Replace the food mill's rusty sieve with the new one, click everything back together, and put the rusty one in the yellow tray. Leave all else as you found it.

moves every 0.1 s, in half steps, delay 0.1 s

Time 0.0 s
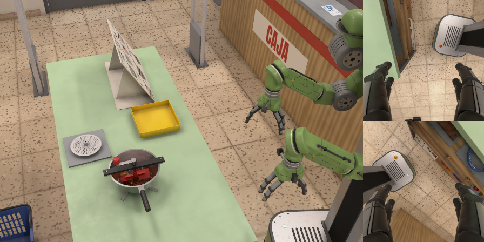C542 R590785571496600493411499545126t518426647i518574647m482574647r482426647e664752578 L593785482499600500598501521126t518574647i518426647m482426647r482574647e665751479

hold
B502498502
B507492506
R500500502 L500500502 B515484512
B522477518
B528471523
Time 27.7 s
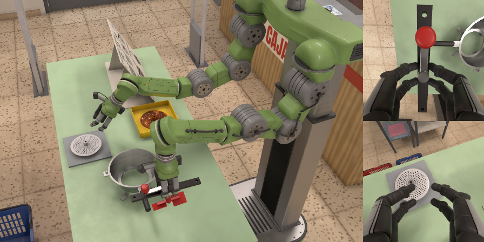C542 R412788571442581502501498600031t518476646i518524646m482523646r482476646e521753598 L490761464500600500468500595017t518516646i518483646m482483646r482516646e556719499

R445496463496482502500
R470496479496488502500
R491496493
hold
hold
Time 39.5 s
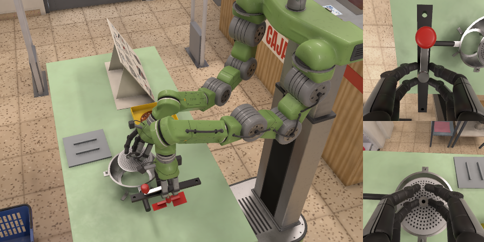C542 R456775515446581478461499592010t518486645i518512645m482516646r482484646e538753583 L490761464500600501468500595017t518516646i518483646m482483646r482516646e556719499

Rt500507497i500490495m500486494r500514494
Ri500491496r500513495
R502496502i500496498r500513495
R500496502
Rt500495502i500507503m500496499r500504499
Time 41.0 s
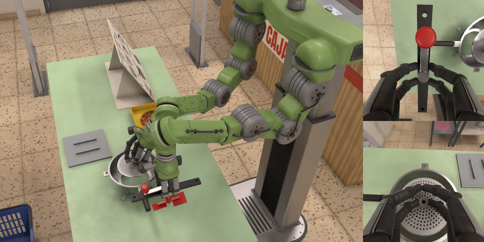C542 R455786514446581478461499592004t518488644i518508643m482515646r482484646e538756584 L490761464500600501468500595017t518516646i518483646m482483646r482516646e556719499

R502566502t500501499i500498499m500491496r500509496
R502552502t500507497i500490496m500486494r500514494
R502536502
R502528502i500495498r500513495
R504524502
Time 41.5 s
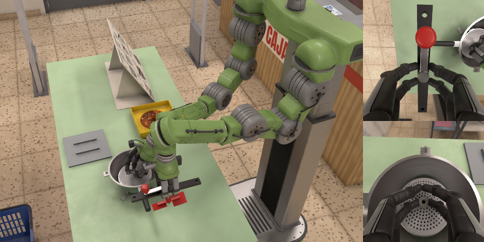C542 R455800514446581478461499592000t518491643i518505642m482515645r482485645e540761586 L490761464500600500468500595017t518516646i518483646m482483646r482516646e556719499

R504518502t500501500i500499500m500488496r500512496
R502508502t500496501i500505501m500495498r500505498
Rt500489503i500514504m500504501r500497501
Rt500487503i500517504m500508501r500492501
Rm500508501r500492501
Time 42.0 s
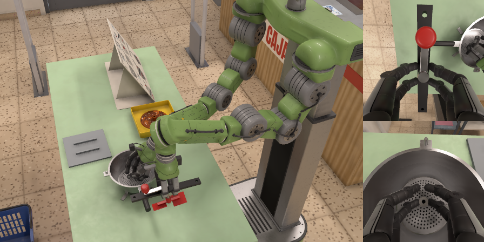C542 R455803514446581478461499592013t518484645i518513644m482517646r482483646e540762586 L490761464500600501468500595017t518516646i518483646m482483646r482516646e556719499

hold
Rm500502501r500498501
hold
hold
R506472504498500502500t500495501i500506501m500504500r500496500
R510446505498500504500t500489500i500511500m500510499r500490499
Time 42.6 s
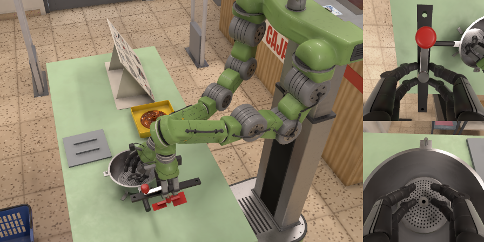C542 R455802515446581478461500592029t518477646i518522646m482523647r482477647e540762586 L490761464500600501468500595017t518516646i518483646m482483646r482516646e556719499

R514428505497500506500t500485500i500516500m500515499r500485499 L499496508
R517420508497500508500t500484500i500516500m500516500r500484500 L495498514
R530426505497504510500 L488498525
R546440500497510514500t500495500 L479496536
R565466496496522522500 L469496552
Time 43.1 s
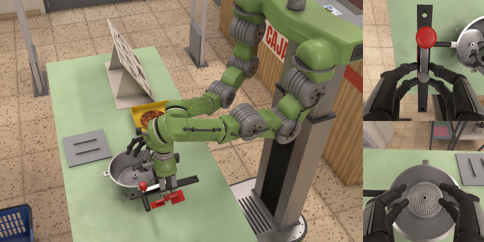C542 R461783515439576476463500593068t518457647i518542647m482542647r482459647e544760588 L488761468500600501468500595017t518516646i518483646m482483646r482516646e555719500

R581490491496530528500 L462498563
R594504486497534532500r500499500 L456498570
R598510484497536534500 L451498576
R598512484495536534500 L447498580
R594512484495534532500 L447498582
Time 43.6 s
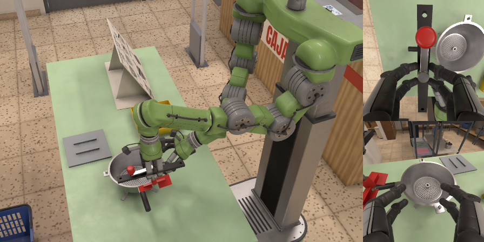C542 R483781513417555495492497600070t518457647i518543647m482543647r482457647e557764588 L475761486501600500468500595017t518516646i518483646m482483646r482516646e547719507

R579510487498530526500 L449500582
R561506489498522520500 L451504580
R533502495499512512500 L453510574
R512500499 L458520565
L467532553
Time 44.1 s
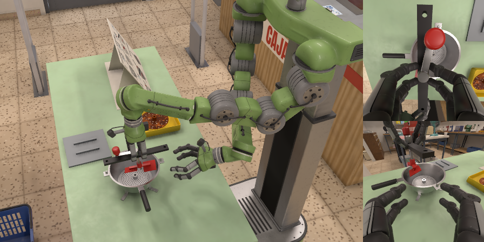C542 R499782511408539511512500599070t518457647i518543647m482543647r482457647e564764580 L460764508501600500468500595017t518516646i518483646m482483646r482516646e534718517

L476544542500502504500
L486550527
L493550513500500502500
L498546504
L502538502
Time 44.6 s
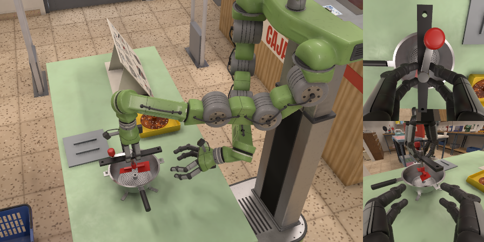C542 R499782511409539511512500599070t518457647i518543647m482543647r482457647e564764580 L456777514501600500468500595017t518516646i518483646m482483646r482516646e532723520

L502526502
L502514502
hold
hold
hold
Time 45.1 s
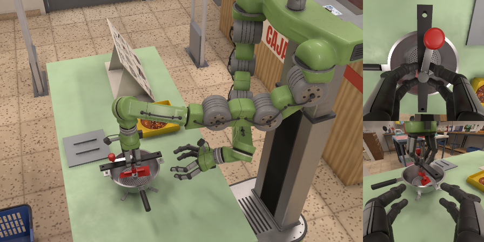C542 R499782511409539511512500599070t518457647i518543647m482543647r482457647e564764580 L455782515500600500468500595017t518516646i518483646m482483646r482516646e532727520

L504498500
hold
hold
hold
hold
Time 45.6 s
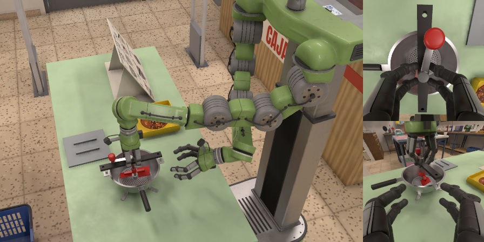C542 R499782510409539511512500599070t518457647i518543647m482543647r482457647e564764580 L455782514500600500468500595017t518516646i518483646m482483646r482516646e532728520

hold
L504496502
hold
hold
hold
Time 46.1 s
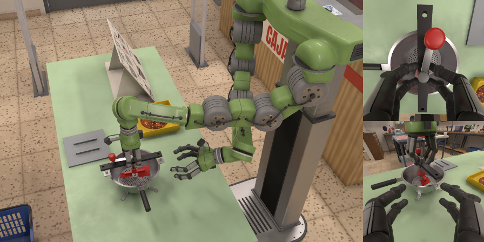C542 R499782510409539511512500599070t518457647i518543647m482543647r482457647e564764580 L456782515500600500468500595017t518516646i518483646m482483646r482516646e532728520

hold
L500504502
L498510504
L497512506
L500510504
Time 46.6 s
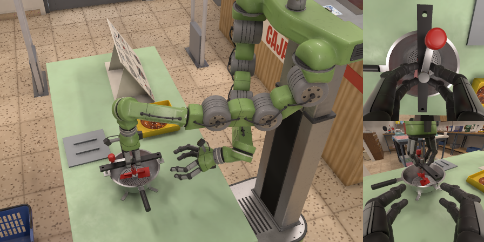C542 R499782510409539511512500599070t518457647i518543647m482543647r482457647e564764580 L455784515500600500468500595017t518516646i518483646m482483646r482516646e532728520

L501506506
L501506508
L501504508
L499500508
L499500508
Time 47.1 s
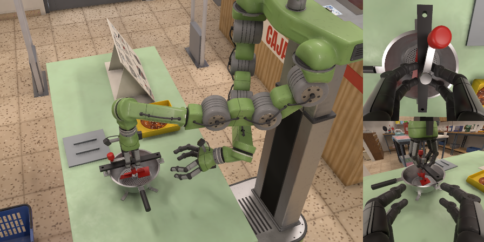C542 R499782511409539511512500599070t518457647i518543647m482543647r482457647e564764580 L454785516500600500468500595017t518516646i518483646m482483646r482516646e532728521

L499500506
hold
L502496500
L506498497
L512500495
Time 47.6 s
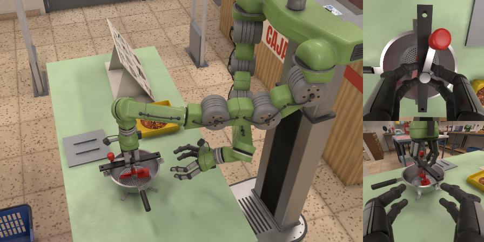C542 R499782510409539511512500599070t518457647i518543647m482543647r482457647e564764580 L454786517500600500468500595017t518516646i518483646m482483646r482516646e531728522

L518506496
L522510496500500502500
L516506497
hold
hold
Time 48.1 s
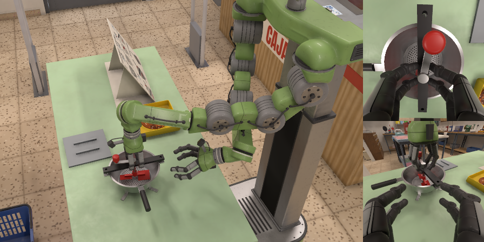C542 R499782510409539511512500599070t518457647i518543647m482543647r482457647e564764580 L458787516499600500468500595017t518516646i518483646m482483646r482516646e535733521

R500500502
hold
hold
hold
L502504500
L502512500
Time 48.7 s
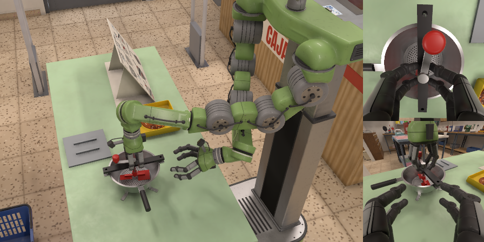C542 R499782511409539511512500599070t518457647i518543647m482543647r482457647e564764580 L458787516499600500468500595017t518516646i518483646m482483646r482516646e535733521

L502514500
L502514502
L502516502
L504524502
L504532502500500498500
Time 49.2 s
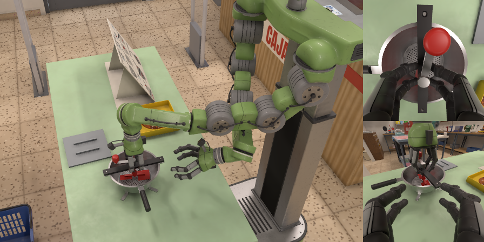C542 R499782511408539511512500599070t518457647i518543647m482543647r482457647e564764580 L457790515498600500468500595017t518516646i518483645m482483645r482516645e535734521

L504538502t500470483i500543473r500458473
L502542502
L502544502
hold
L502542500
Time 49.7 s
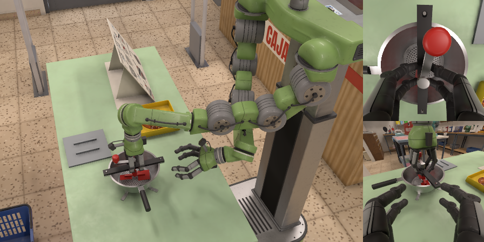C542 R500782511408538511512500599070t518457647i518543647m482543647r482457647e564764580 L458791516497600499468500595017t518515645i518483645m482483645r482515645e534734521

L504532500
L504520502
L502512502
L502504502
L502502502
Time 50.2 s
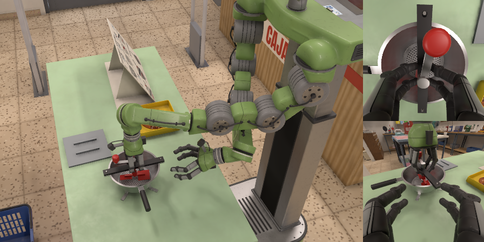C542 R499783510409539511512500599070t518457647i518543647m482543647r482457647e564764580 L458790516499600500468500595017t518516645i518483646m482483645r482516645e535734521

L502500502
hold
hold
L502498502
L502496502
L502492502
